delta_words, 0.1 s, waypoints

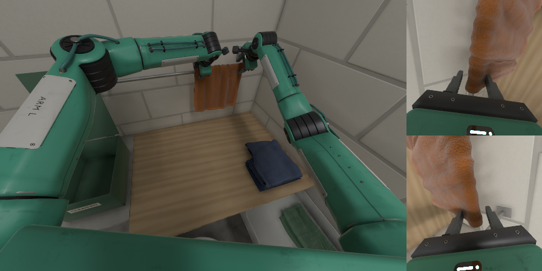R 196 285 778, -20 68 71, -19 -74 65, 54. L -19 285 711, -21 68 70, 19 73 -66, 54. Base. Camera 1553, 0 73 68, 100 0 0

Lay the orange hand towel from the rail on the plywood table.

R right 0 cw 1 close 2 L right 0 cw 1 close 3 B500500501
